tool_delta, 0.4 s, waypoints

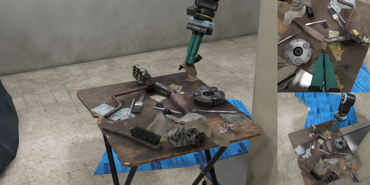R 149 525 1342, -33 89 -31, -69 -1 72, 3. Camera 638, -2 43 90, 100 4 0

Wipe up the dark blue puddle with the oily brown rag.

R500501499500500500503
